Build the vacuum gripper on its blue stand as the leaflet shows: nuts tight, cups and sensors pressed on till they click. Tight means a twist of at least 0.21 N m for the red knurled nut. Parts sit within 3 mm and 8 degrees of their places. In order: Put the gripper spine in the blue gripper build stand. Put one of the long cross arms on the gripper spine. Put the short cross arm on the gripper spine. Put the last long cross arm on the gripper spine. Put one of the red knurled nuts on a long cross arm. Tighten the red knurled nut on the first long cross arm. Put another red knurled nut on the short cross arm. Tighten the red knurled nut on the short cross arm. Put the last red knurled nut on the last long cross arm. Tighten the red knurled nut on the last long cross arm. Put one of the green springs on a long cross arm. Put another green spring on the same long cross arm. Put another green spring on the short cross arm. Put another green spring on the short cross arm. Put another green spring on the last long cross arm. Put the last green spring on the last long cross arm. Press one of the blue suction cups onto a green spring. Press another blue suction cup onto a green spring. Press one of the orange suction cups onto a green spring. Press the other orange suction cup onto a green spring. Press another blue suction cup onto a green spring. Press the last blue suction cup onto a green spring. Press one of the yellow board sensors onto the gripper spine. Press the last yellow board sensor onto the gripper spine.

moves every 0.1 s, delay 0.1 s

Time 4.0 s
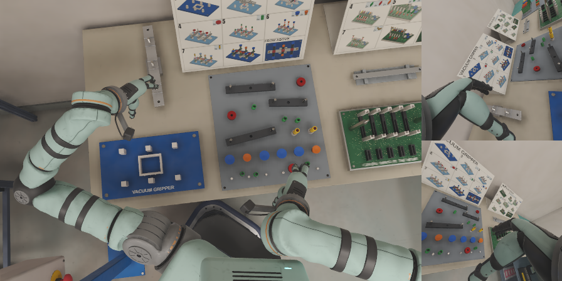C580 R543686256500600500554500584081t513490603i518589604m503590605e598635205 L455699311500600500445500416081t513510603i520411604m505411605e392691253

R500472497e492470486 L500472497e498471499
R501474499e493473489 L501474499e499472499
R501479500e494477492 L501478500e498476498
R501482500e495479495 L501482500e498479498
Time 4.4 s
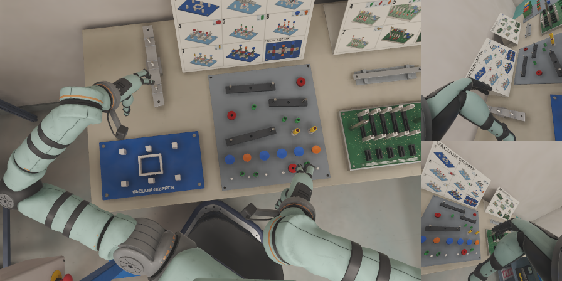C580 R543676255500600500555500584081t513490603i518589604m503590605e596625200 L454688310500600500445501416081t513510603i520411604m505411605e391682253

R501480499e495478494 L500480499e498478498
R501480498e495478494 L500479499e498478498
R501481498e495479495 L501480498e499479499
R501482499e495479496 L501480498e499479500
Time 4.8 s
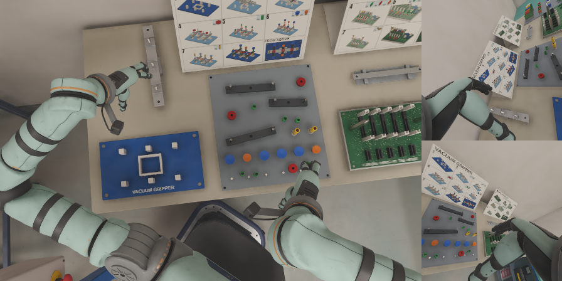C580 R543668255500600500555500584081t513490603i518589604m503590605e594615196 L454680311500600500445500416081t513510603i520411604m505411605e390671252

R501484500500500500500e496479497 L501483500e499480499
R501489500e496483499 L501490500e499485499
R501496500e498492500 L501496500500500500500e500494500
hold
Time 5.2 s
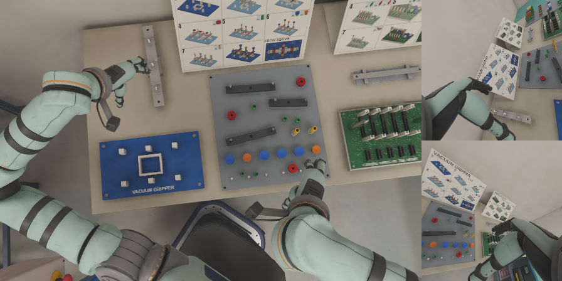C580 R543661256500600500555500584081t513490603i518589604m503590605e593606195 L455674311500600500445500416081t513510603i520411604m505411605e390663252

hold
L501497498500500500500
hold
L500499498t500497501i500506501m500504500
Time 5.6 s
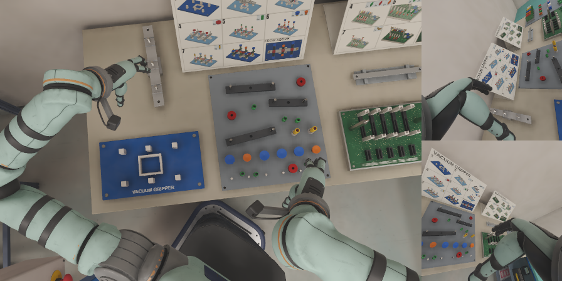C580 R543662256500600500555500584081t513490603i518589604m503590605e593606195 L455674311500600500445500416081t513510603i520411604m505411605e390663252

L499505503500502500500t500491501i500512501m500509500
L499512509500506500500t500489501i500514501m500512500
L499521516500509500500t500488500i500511500m500512500
L498529522501511500500t500490500i500504500m500510500
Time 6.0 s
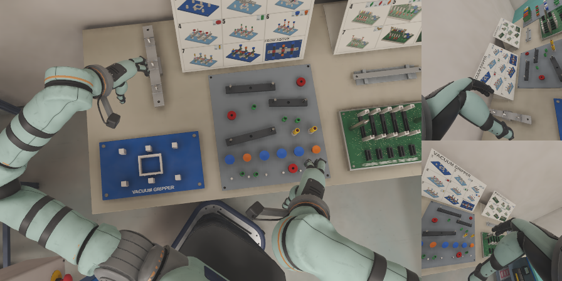C580 R543662256500600500555500584081t513490603i518589604m503590605e592606195 L455677313500600499442500419069t513502605i520423606m505419605e390664252

L497535526501513500500t500496500i500503500m500505500
L497538527500515500500t500498500i500501500m500501500
L497538527501515499500t500491500i500505500m500504500
L497538528501515499500t500498500i500501500m500502500
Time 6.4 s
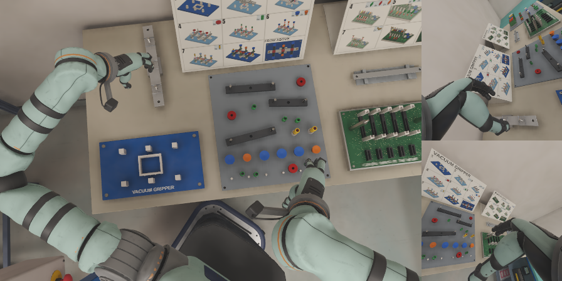C580 R543662256500600500555500584081t513490603i518589604m503590605e592606195 L453695327500600499425499434054t513494605i520428606m505428605e393667257

L497538528501515500500t500493500i500503500m500505500e513506521
Re498500501 L497538529501514500500t500502500i500499500m500499500e516519524
L497538529502514500500m500499500
L497538529502514500500
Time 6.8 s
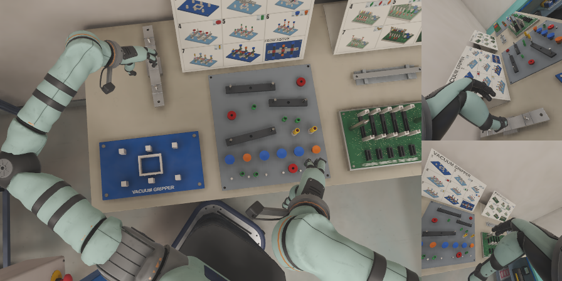C580 R543662256500600500555500584081t513490603i518589604m503590605e592606195 L452713340500600499412500453046t513489605i520431606m505430605e400674268

L498538529501515500500
L499537527501515500500
L499535524501513501500
L500530519501510501500
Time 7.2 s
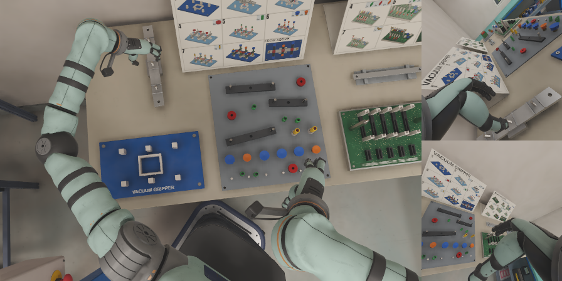C580 R543662256500600500555500584081t513490603i518589604m503590605e592606194 L451729352501600499404501472049t513491605i520430606m505430605e412687277

L501523511501507501500
L501515504
L500506500501501501500
hold
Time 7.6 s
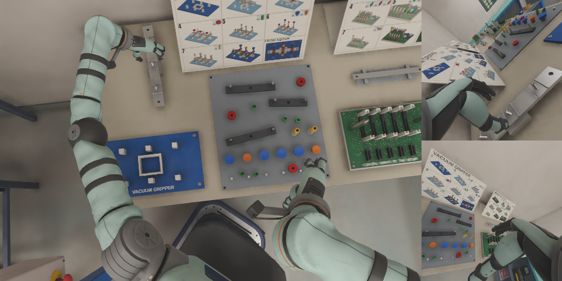C580 R543662256500600500555500584081t513490603i518589604m503590605e592606194 L451741358500600499402500483049t513491605i520430606m505430605e425692285

hold
hold
hold
hold
L500496498
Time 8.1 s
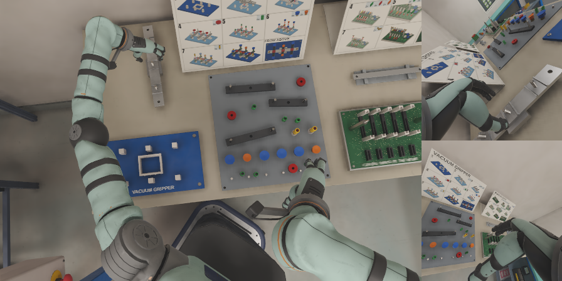C580 R543662256500600500555500584081t513490603i518589604m503590605e592606194 L451741358500600500401500483049t513491605i520430606m505430605e425692285

L500495498
hold
hold
hold
L501506498
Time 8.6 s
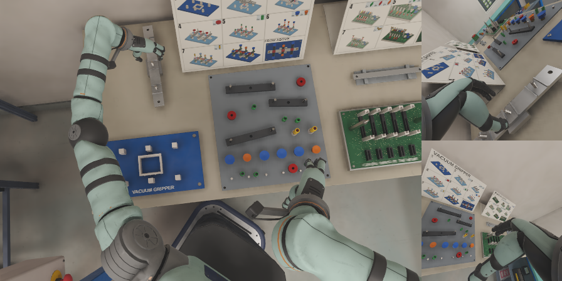C580 R543662256500600500555500584081t513490603i518589604m503590605e592606194 L451741358500600500402500483049t513491605i520430606m505430605e425692285

L502515498501501499500
L501520498
L501522498500500500500
L501519498
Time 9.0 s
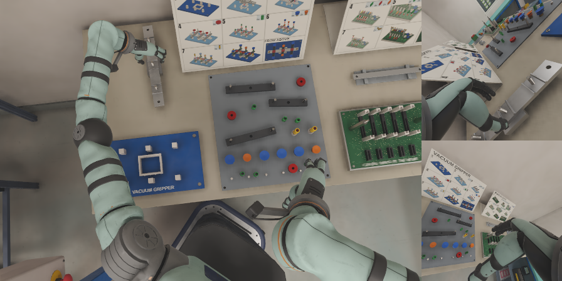C580 R543662256500600500555500584081t513490603i518589604m503590605e592606194 L451748358501600500401501484049t513491605i520430606m505430605e428695285

L500515498
L500508498
hold
hold
